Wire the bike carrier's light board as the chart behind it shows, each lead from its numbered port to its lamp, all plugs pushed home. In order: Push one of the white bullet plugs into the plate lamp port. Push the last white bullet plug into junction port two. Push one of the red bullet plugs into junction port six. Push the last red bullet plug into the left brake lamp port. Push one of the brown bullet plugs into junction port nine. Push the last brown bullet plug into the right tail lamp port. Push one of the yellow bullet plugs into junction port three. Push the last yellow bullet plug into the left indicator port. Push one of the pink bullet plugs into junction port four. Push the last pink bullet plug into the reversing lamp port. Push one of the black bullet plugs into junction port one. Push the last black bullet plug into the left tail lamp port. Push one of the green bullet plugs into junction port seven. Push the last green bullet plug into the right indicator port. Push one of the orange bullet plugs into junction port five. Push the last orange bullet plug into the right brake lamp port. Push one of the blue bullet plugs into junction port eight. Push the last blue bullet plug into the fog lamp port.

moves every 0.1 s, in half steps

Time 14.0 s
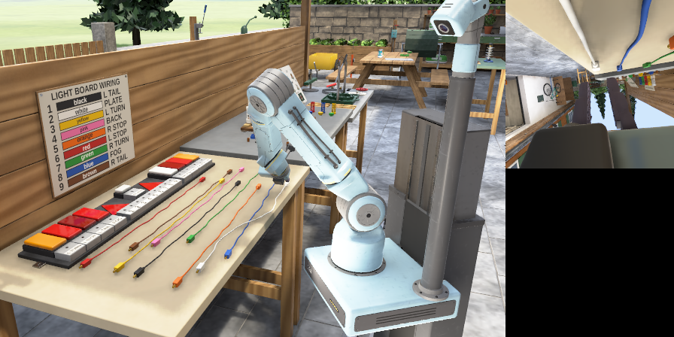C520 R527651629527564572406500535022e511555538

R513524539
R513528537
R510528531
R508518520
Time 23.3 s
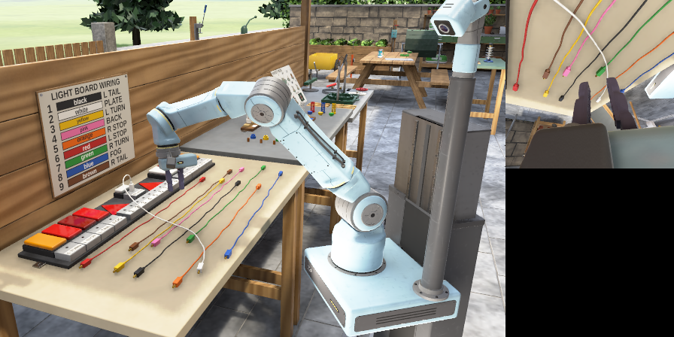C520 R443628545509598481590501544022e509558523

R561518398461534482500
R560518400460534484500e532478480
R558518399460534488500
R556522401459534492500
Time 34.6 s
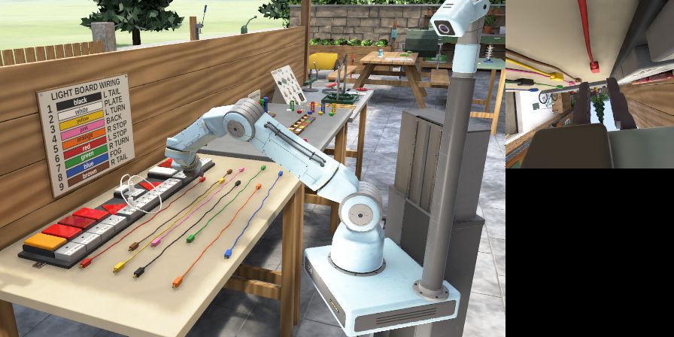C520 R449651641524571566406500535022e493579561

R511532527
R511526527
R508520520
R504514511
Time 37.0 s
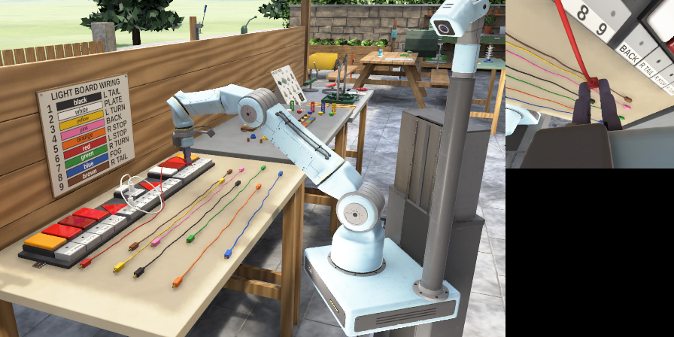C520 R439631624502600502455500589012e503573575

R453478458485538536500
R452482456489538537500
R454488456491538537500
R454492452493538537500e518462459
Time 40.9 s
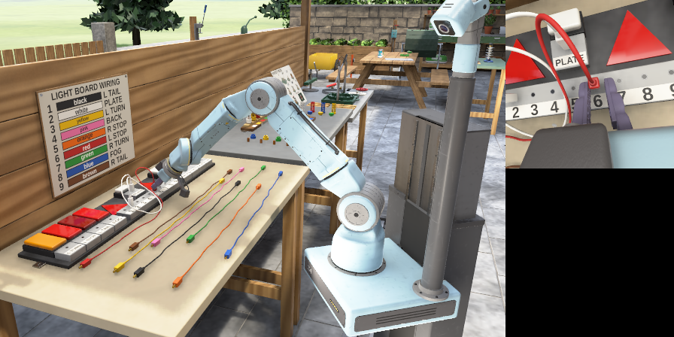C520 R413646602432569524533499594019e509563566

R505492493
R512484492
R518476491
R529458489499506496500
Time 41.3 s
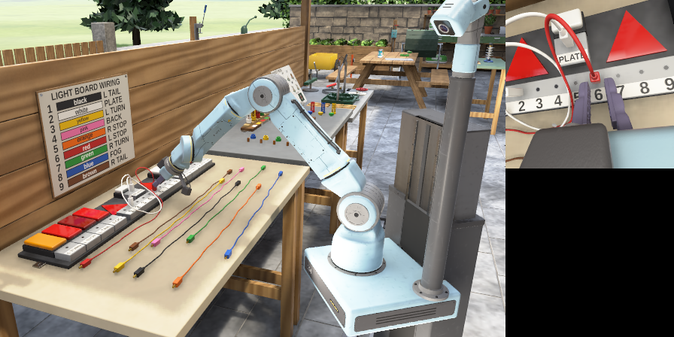C520 R416643601432569524533499594019e511560564

R535444487496510491503
R529446485494512489500
R522458490492516486500
R515462487493518484500
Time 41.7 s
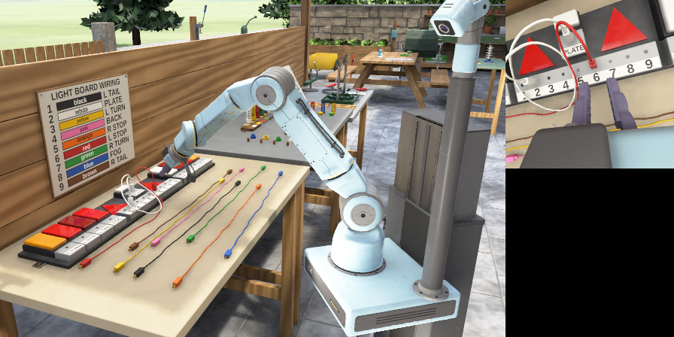C520 R422633598441576527542500591022e513555546

R514462482493518484500e492502439
R509464465488526479500e486510438
R501464443481534472500e474522434
R487478422479536469500
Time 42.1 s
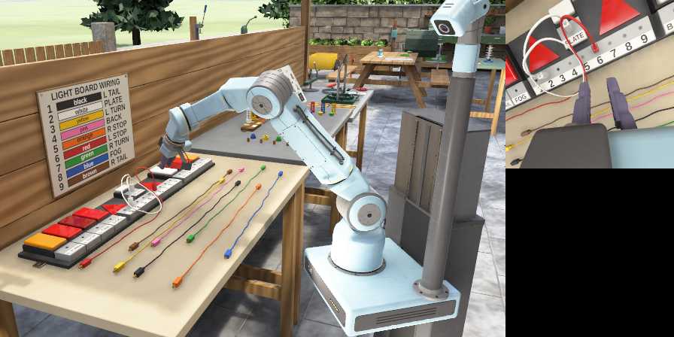C520 R424625590459587528558501581022e510557532

R479494418477538471500
R473506411473538472500
R471512411470538474500
R475516411470536478500
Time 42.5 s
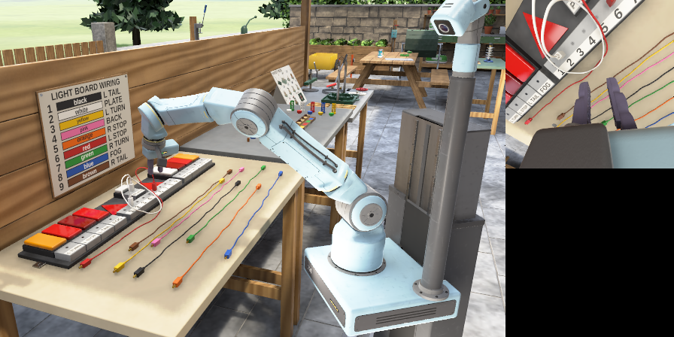C520 R420624572485597519579500562022e499568525

R479516408467536479500
R488516406465536483500
R494516405464538485500
R498514406464536487500
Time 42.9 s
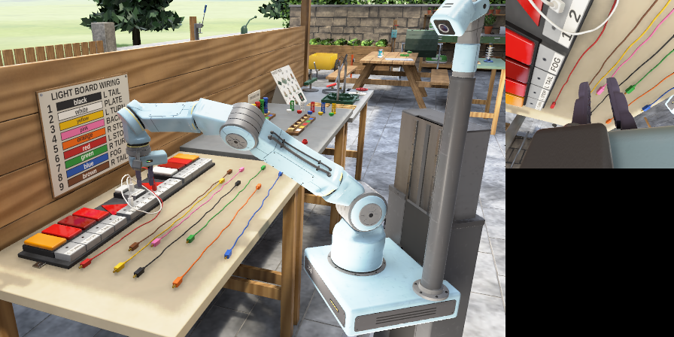C520 R417627552501600497593500537022e493575525

R494514405462536488500
R487516408461536492500
R479516408460538494500
R469516410460538498500
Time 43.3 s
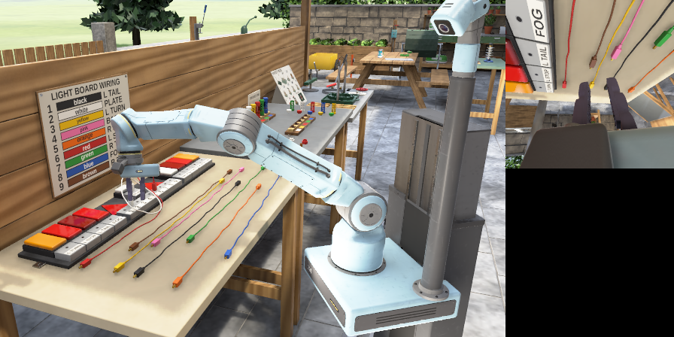C520 R415630532503595469599500510022e491579524

R458520412461538501500
R445528416460536504500e481538480
R436536422462536507500e479544482
R435552438464534507500e478546488
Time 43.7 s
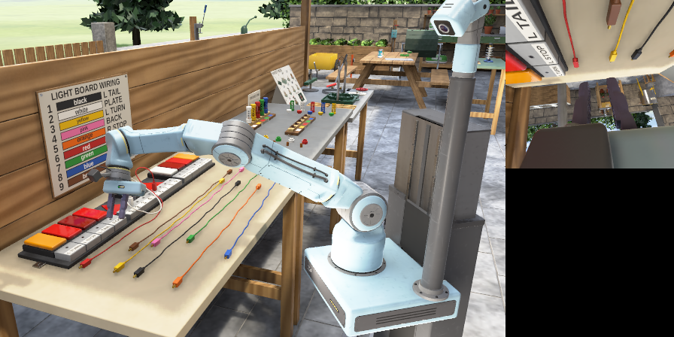C520 R405635514490583445599500483022e488586520

R436560453467532510500
R453554470478522508500
R471542484487514506500
R486522497
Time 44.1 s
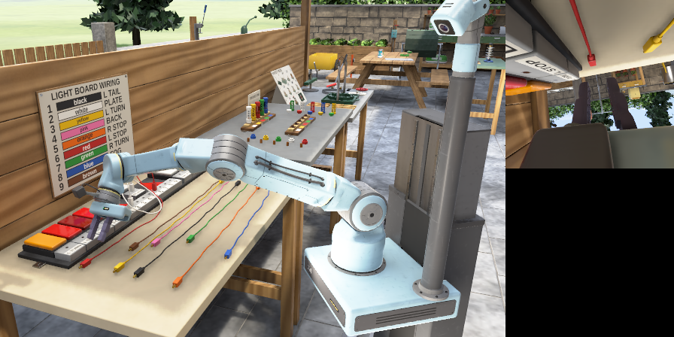C520 R395646506477572434594500466022e484594519

R496510501498502502500
hold
hold
R498508491
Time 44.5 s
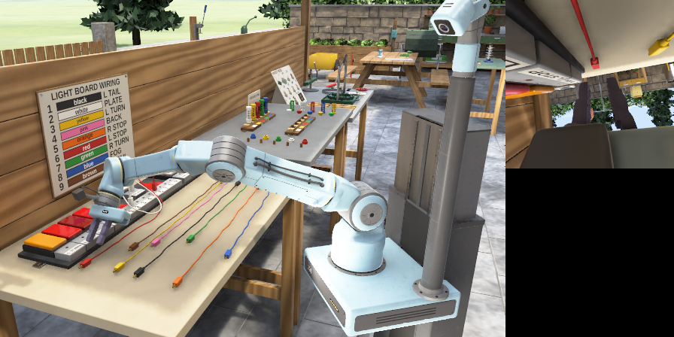C520 R394647506476571434594500466022e483595519

R495516483
R490526476
R489530473
R489530471
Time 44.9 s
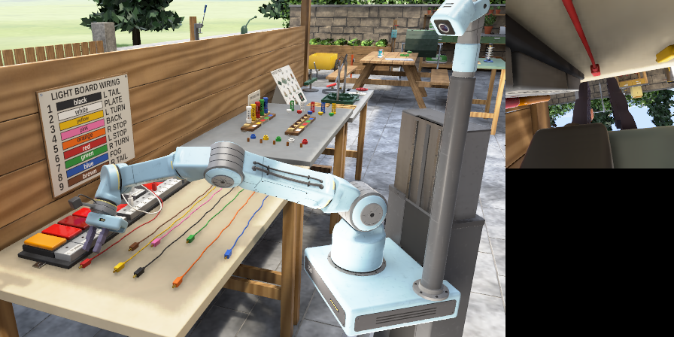C520 R393652502476571434594500466022e482598517

R491524474
R495518483
R498510491500500500478
R501504496
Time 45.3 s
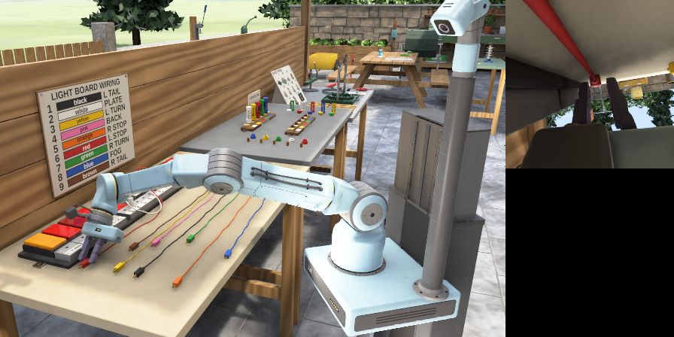C520 R391656498476571434594500466019e481602515

R505502497
hold
hold
hold
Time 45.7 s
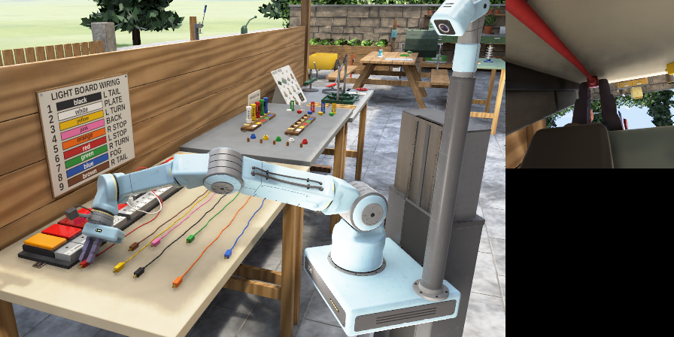C520 R392656497476571434594500466012e482601515

R508492502506494499500
R518480503513486496500
R534468505522476494500
R549464508528466493500
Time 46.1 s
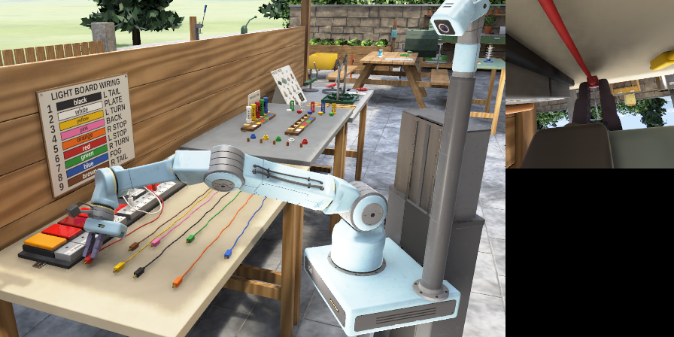C520 R395653498481575437596500472012e483598514

R564462508534462494500
R567464513538460495500
R560464518539458497500
R549464522539458499500e523470474
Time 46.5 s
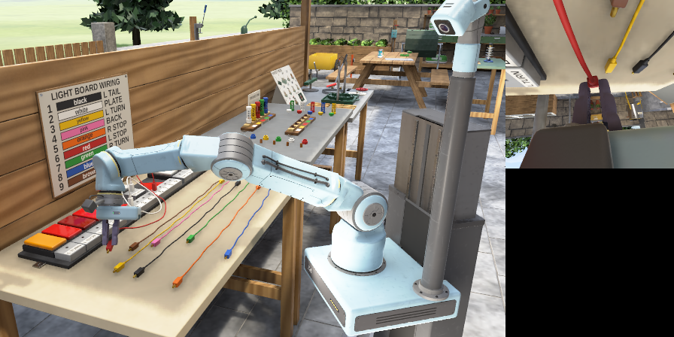C520 R409645501501591459600501505012e489589510

R536464523538460501500e521478474
R526464525538460505500e521478478
R513464527537458509500e520480480
R503464527536458513500
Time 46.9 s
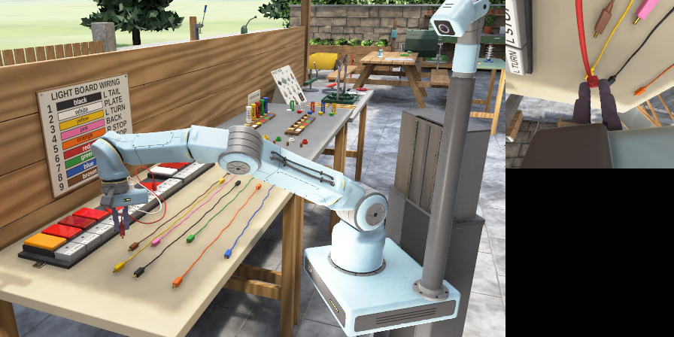C520 R415637507504599486594501534012e493584505

R493466527536460515500
R482466527533460517500
R470470527531460520500
R460476525530460522500
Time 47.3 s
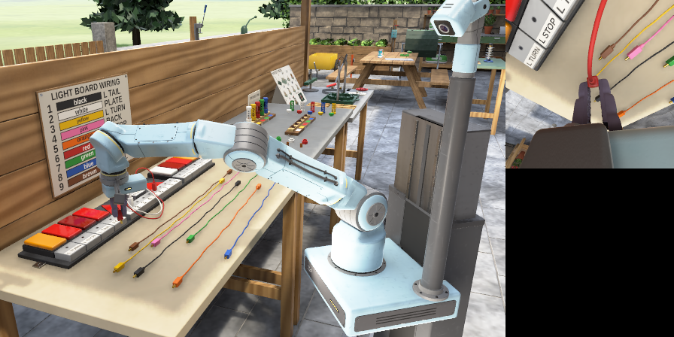C520 R411630513491599511579500561012e497581501

R452486525528460524500
R444498526525460527500
R439512519522460531500
R437522512522460533500
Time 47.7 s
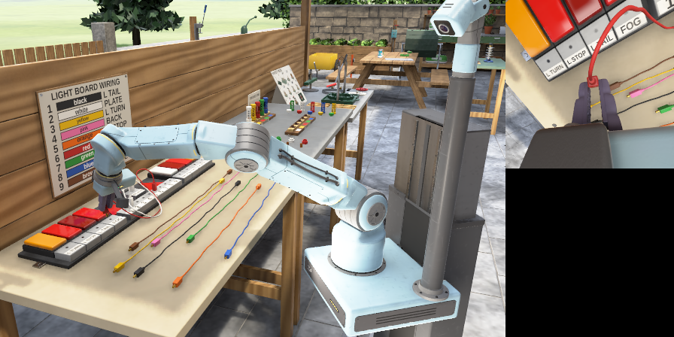C520 R399629518467591523557500582012e498581500

R438530504520460532500
R443534501516462534500
R453534499512464531500
R464534499509470526500
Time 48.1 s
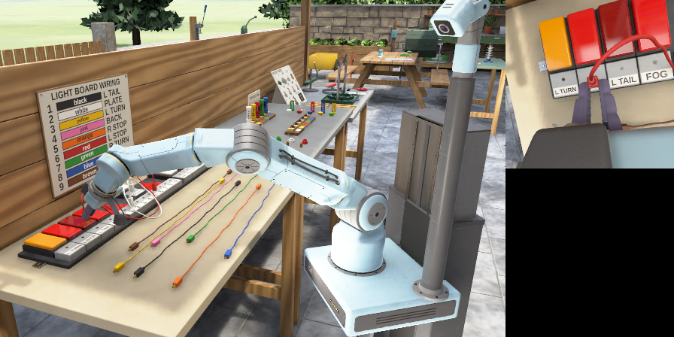C520 R387636518440577520531499595012e497581499

R476528497504480519500
R488522500502490511500
R496510501499496504500
hold
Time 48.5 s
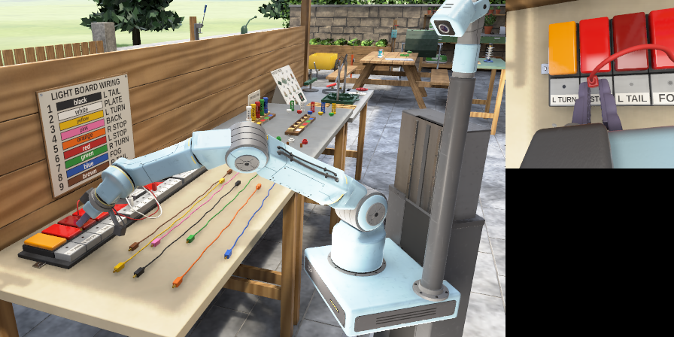C520 R384640518431571515521499598012e496581502

hold
hold
R500502500
hold
R500502500
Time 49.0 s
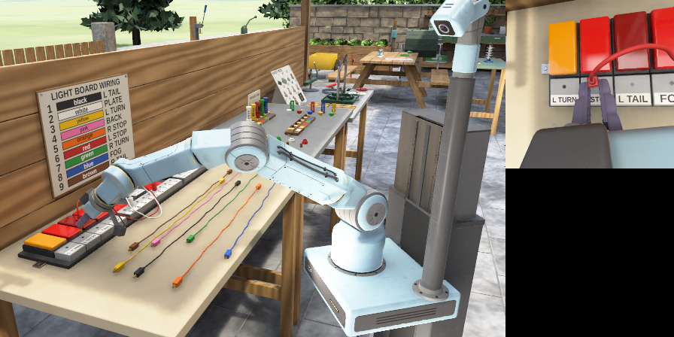C520 R384640518431571515521500598012e496581502

R500502502
hold
hold
hold
R502510498502500502500
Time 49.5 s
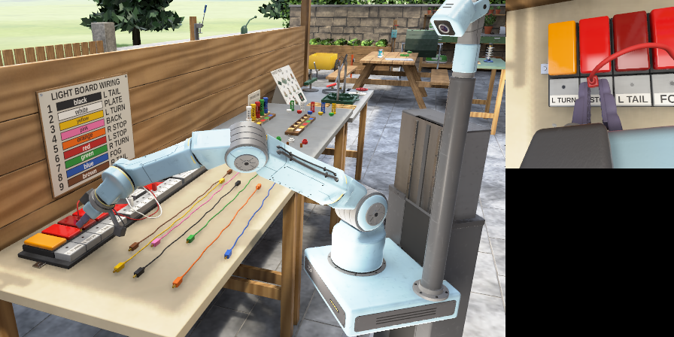C520 R383640518431571515521500598012e496581502

R505518497503500505500
R505520497503500505500
R502520498
R500522500
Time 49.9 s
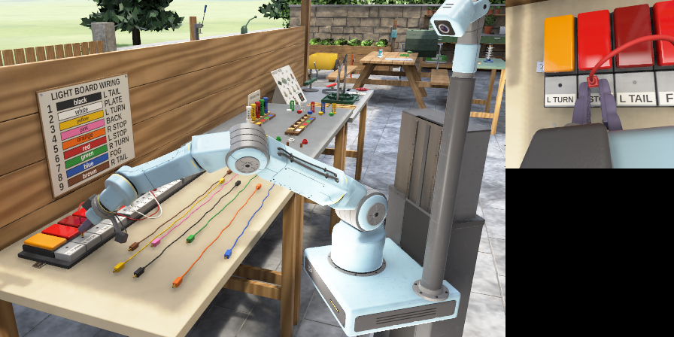C520 R384644517429569516521499598012e496582500

R500526500
R502528500
R502530500
R500526500
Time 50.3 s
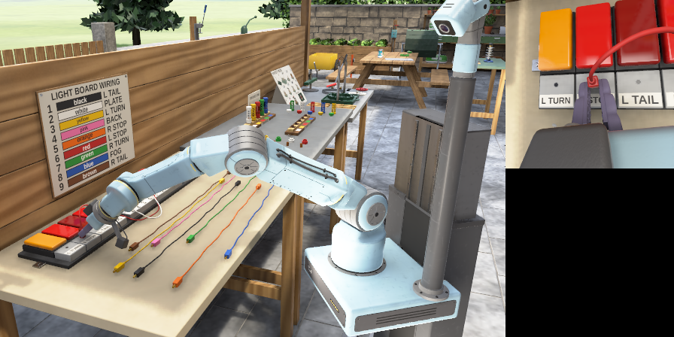C520 R384647517428567516521499598012e496583500

hold
R500512498
R500502498
R500498500
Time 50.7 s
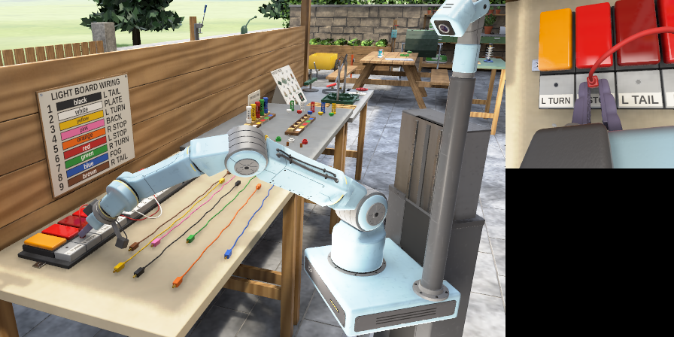C520 R384647517429568516521499598011e496583500

hold
hold
R502498498500500500510
R502498498500500500507
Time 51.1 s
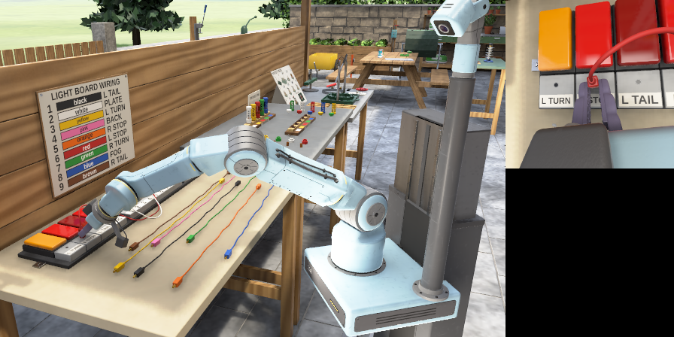C520 R384647517429569516521499598013e496583500

hold
hold
R500498498
R505494495
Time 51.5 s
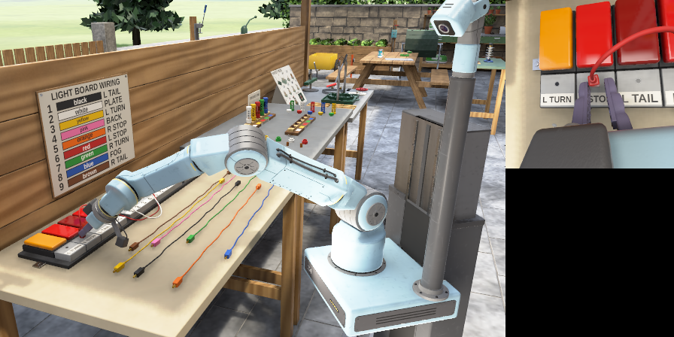C520 R385647517429569516521499598019e496583500

R509488494
R515480495
R524468494500502498500
R534454492497508493500
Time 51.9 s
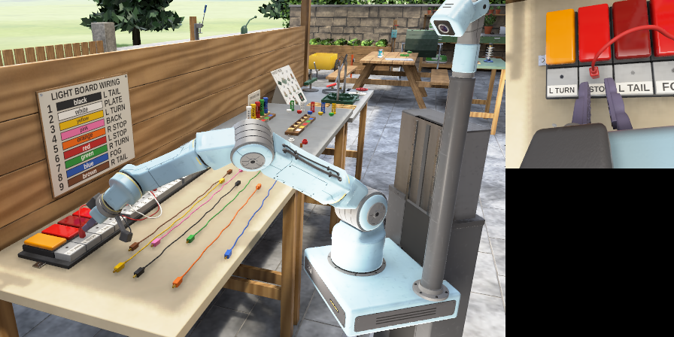C520 R389641516430570517523499597019e500579498

R534452492495516485500
R531456496492526476500
R531462498487534471503
R535464499484538468500e488508508
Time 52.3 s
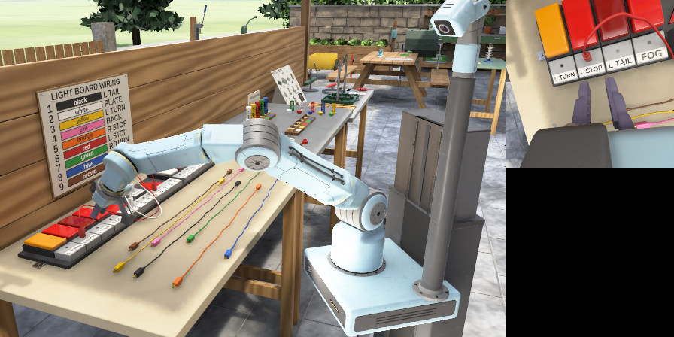C520 R396632515449582524542500591022e503578494

R540466504482540466500e484500528
R545466509480540468500e483496535
R550474514478540469500e485496536
R553484519475540471500e487496536
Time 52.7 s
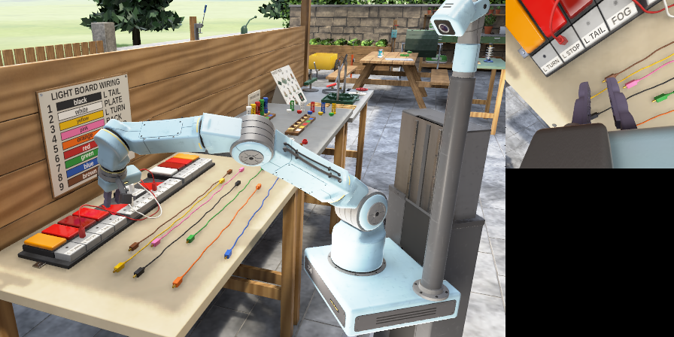C520 R407625517477595521567500574022e500577500

R550496524473538472500e489496537
R544506525470538476500
R535514527468540477500
R528516526465540479500
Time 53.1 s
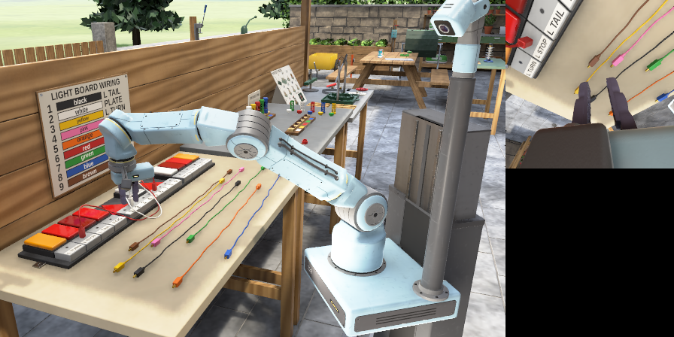C520 R416626523498600503585500552022e498576508

R520518524467540481500
R515518525464540485500
R513520525464540487500
R514520523463538491500
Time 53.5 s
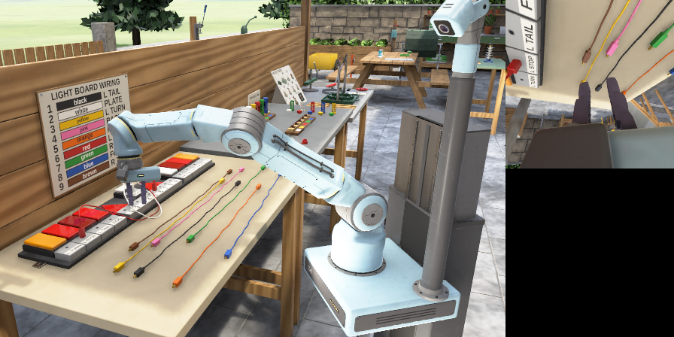C520 R419630528506597476597500524022e494576518

R512524521463538493500
R513526519462538497500
R510532512464540499500
R506536503463540501500
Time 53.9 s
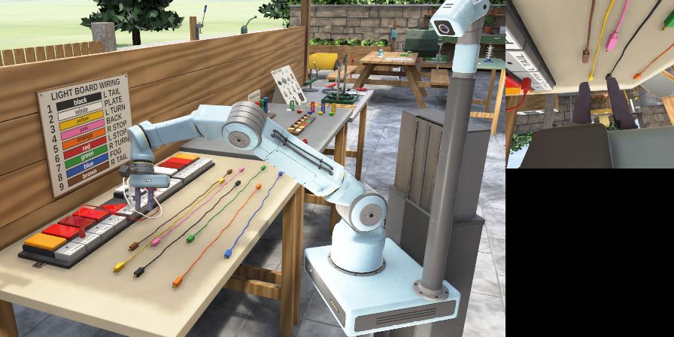C520 R421637531497586449600500495022e495574524

R499542496464538505500
R495542493466536508500e496504499
R494540489470532508500
R494534491478524506500
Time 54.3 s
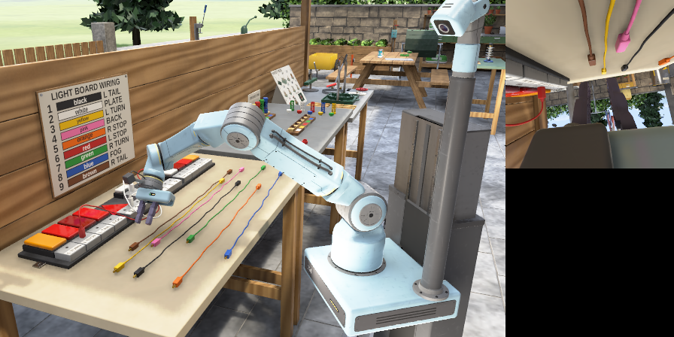C520 R420645529478571433595500470022e494575525

R497522495487514504500
R498508498
hold
R500500500500500500500
R500500500
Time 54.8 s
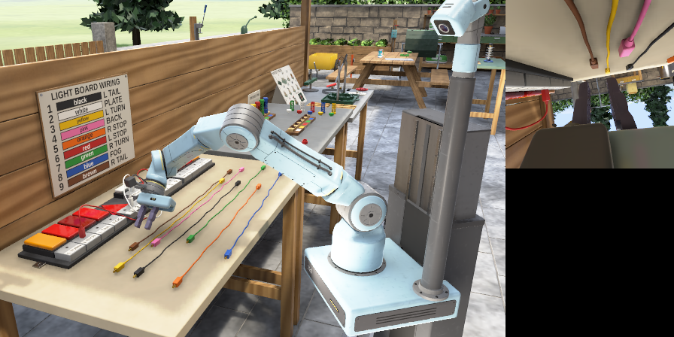C520 R420647529475568431594500466022e493575525

R499502496
R496510487
R492518480
R487524473
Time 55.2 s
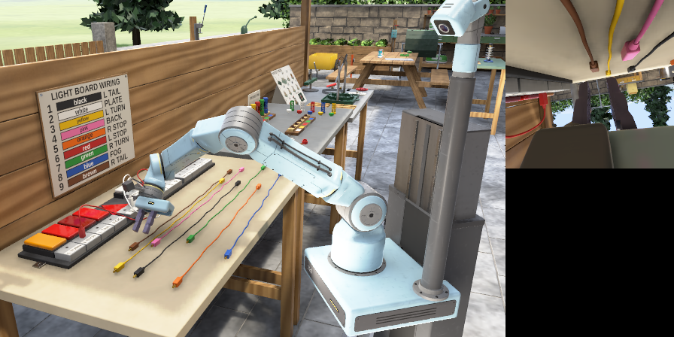C520 R418650525475568431594500466022e493577523

R488528469
R489528471
R492520478
R494512487
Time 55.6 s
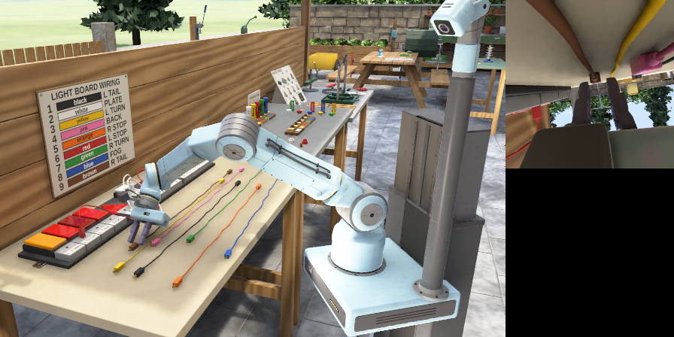C520 R416655520475568431594500466022e491580520

R499506494500498500478
R503502496
R504500499
hold
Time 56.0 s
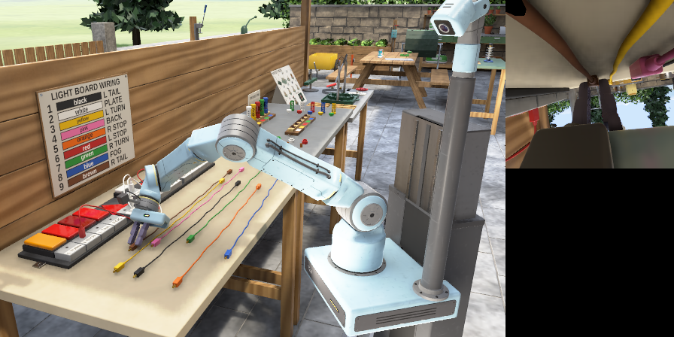C520 R417656519476568431594500467012e491581520

hold
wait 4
R500498500
hold
hold
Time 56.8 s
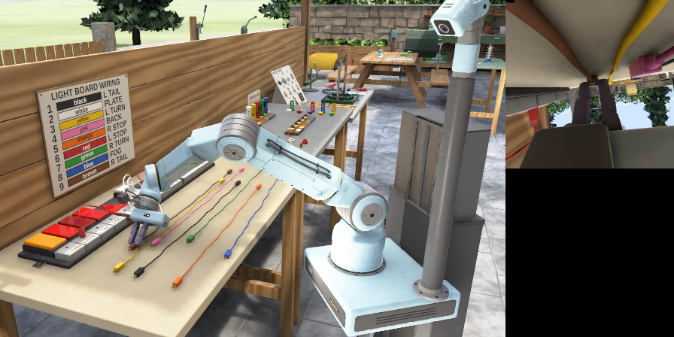C520 R417655519476568431594500467011e491581520

hold
R502484500504498499500
R503464505509492498500
R504446519517482495500
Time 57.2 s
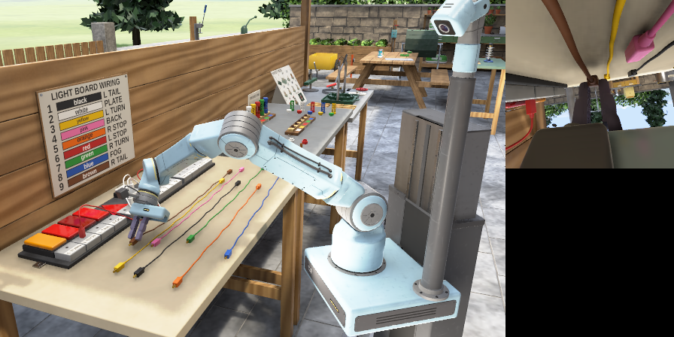C520 R418650520479571433596500471011e492579519

R507438536524474492500
R511442557530468494500
R514454574534464494500
R514462584535464497500e494502529
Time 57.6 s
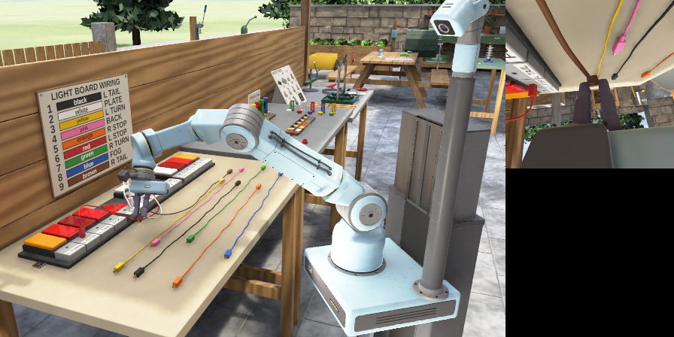C520 R420639534497586449600501495011e493576525

R515466591537464499500
R513474592536464501500
R512474594536464503500
R512476596538462505500
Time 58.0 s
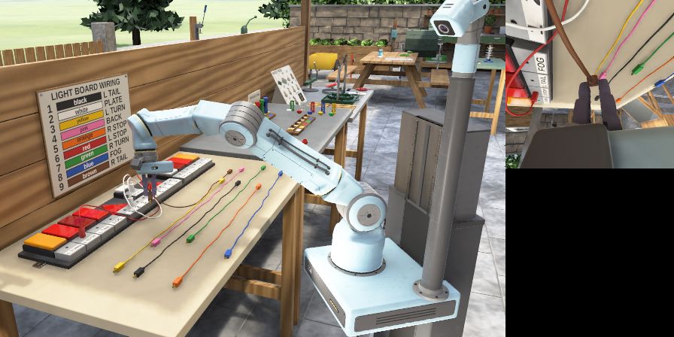C520 R422632554505597475597501522011e493575532

R510480594537464509500
R509482598535464511500
R509482598534464515500
R509486598533462517500
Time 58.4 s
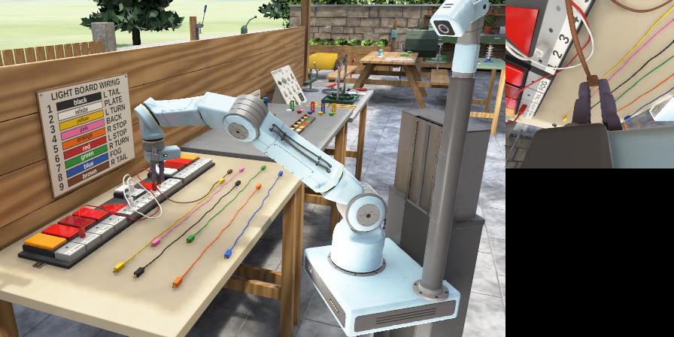C520 R424629575498600501587501548011e495572535

R510488596533464519500
R507492597531464520500
R507494599530464524500e524472515
R504498595526466525500
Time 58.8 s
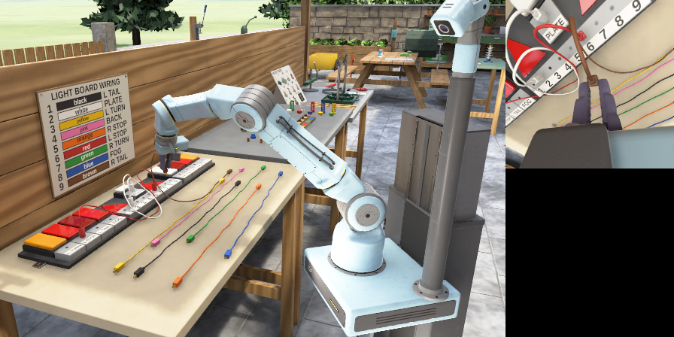C520 R425627596480596520571500570011e500566538

R504500595525464527500
R504504595523464529500
R503510590521464531500
R499522579518466532500
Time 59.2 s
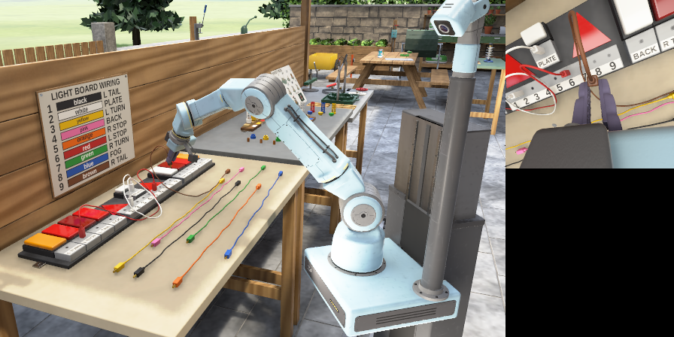C520 R425628616454585526549500587011e507560550

R495532568515470529500e532494588
R492544551511476525500
R490552531507482518500
R491544517504490511500
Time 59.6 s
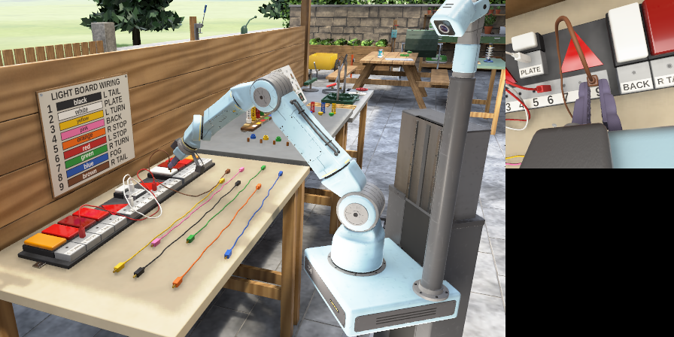C520 R423637626437574523534499594011e513561569

R493530507
R496516499
hold
hold
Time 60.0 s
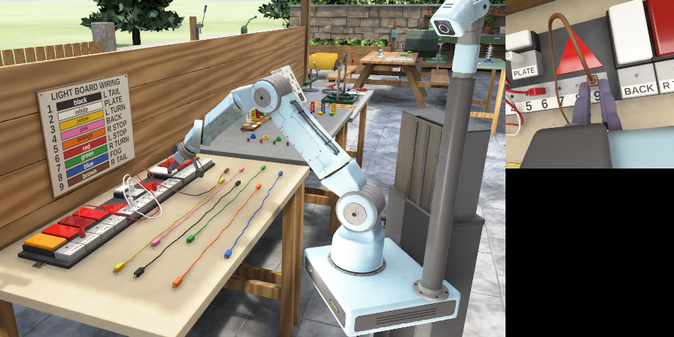C520 R423640626436573523533500594011e513562573

hold
hold
hold
hold
R498510500
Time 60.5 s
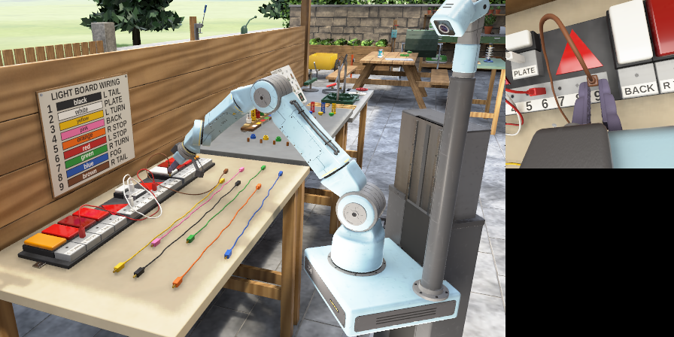C520 R423640626436573523534500594011e513562573

R498520500500500502500
R498522500
R502520500
R500522498
